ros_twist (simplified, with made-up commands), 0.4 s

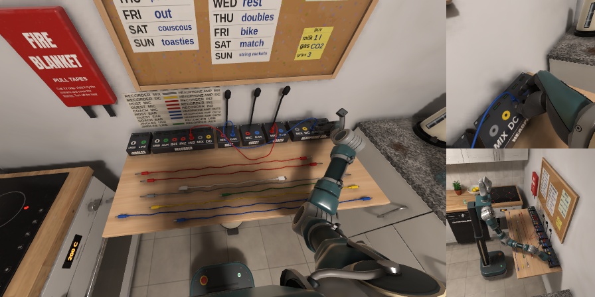R 635 -532 995, 73 30 -62, 37 -93 -1, 7, tips 16 31 124, 15 63 125, 7 43 70, -10 40 63, -22 40 58. Base. Head -7 52. Camera 129 -14 1541, 62 -7 -79, -12 -99 0

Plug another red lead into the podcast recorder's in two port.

twist: {linear: {x: -0.128, y: 0.065, z: 0.078}, angular: {x: -0.06, y: 0.04, z: 0.17}}
gripper: {position: 0.007}
thumb: {thumb_x: -0.002, thumb_y: 0.000, thumb_z: 0.000}
index: {index_x: 0.000, index_y: 0.000, index_z: 0.000}
middle: {middle_x: 0.000, middle_y: 0.000, middle_z: 0.007}
ring: {ring_x: 0.000, ring_y: 0.000, ring_z: 0.006}
little: {little_x: 0.000, little_y: 0.000, little_z: 0.003}
cmd_vel: {linear: {x: 0.000, y: 0.000}, angular: {z: 0.000}}
head: {pan: 0.00, tilt: 0.00}
